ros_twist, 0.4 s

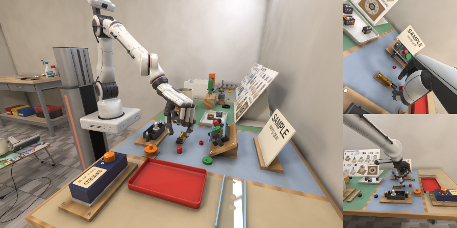R 613 -262 57, -1 -21 -98, 100 -2 0, 25, tips 21 34 177, 21 98 178, 9 62 105, -14 57 93, -30 55 84. Base. Camera 775 -805 340, -31 89 -34, 95 32 -3

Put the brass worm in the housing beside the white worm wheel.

twist: {linear: {x: -0.001, y: 0.000, z: -0.063}, angular: {x: 0.00, y: 0.00, z: 0.00}}
gripper: {position: 0.025}
thumb: {thumb_x: 0.000, thumb_y: 0.000, thumb_z: 0.000}
index: {index_x: 0.000, index_y: 0.000, index_z: 0.000}
middle: {middle_x: 0.000, middle_y: 0.000, middle_z: 0.000}
ring: {ring_x: 0.000, ring_y: 0.000, ring_z: 0.000}
little: {little_x: 0.000, little_y: 0.000, little_z: 0.000}
cmd_vel: {linear: {x: 0.000, y: 0.000}, angular: {z: 0.000}}
